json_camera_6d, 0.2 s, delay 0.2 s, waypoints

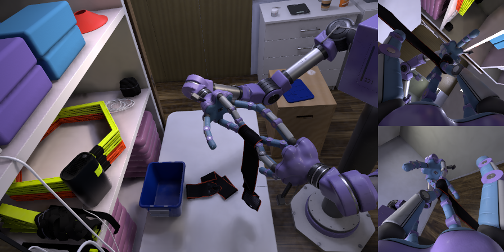R 168 7 809, 54 58 -61, 9 68 73, 0, tips 0 -11 182, 115 0 177, 3 6 182, -115 0 177. L 222 49 764, -49 -37 79, -85 39 -35, 0, tips 0 11 182, 116 0 177, 0 -8 183, -116 0 177. Camera 1140, -15 -71 -69
{"right": {"position": [0.168, 0.007, 0.809], "rotation": [-0.834, 0.450, -0.320, 0.090, 0.682, 0.726], "gripper": 0.000, "thumb": [0.000, -0.011, 0.182], "index": [0.115, 0.000, 0.177], "middle": [0.003, 0.006, 0.182], "ring": [-0.115, 0.000, 0.177]}, "left": {"position": [0.222, 0.049, 0.764], "rotation": [0.178, 0.843, 0.507, -0.851, 0.391, -0.351], "gripper": 0.000, "thumb": [0.000, 0.011, 0.182], "index": [0.116, 0.000, 0.177], "middle": [0.000, -0.008, 0.183], "ring": [-0.116, 0.000, 0.177]}}

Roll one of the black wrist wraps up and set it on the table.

{"right": {"position": [0.169, 0.006, 0.809], "rotation": [-0.835, 0.444, -0.327, 0.081, 0.685, 0.724], "gripper": 0.000, "thumb": [0.000, 0.003, 0.175], "index": [0.116, 0.000, 0.177], "middle": [0.000, -0.010, 0.174], "ring": [-0.117, 0.000, 0.177]}, "left": {"position": [0.220, 0.044, 0.759], "rotation": [0.500, 0.613, 0.612, -0.708, 0.696, -0.118], "gripper": 0.000, "thumb": [0.000, -0.004, 0.174], "index": [0.116, 0.000, 0.177], "middle": [0.000, 0.010, 0.174], "ring": [-0.115, 0.000, 0.177]}}
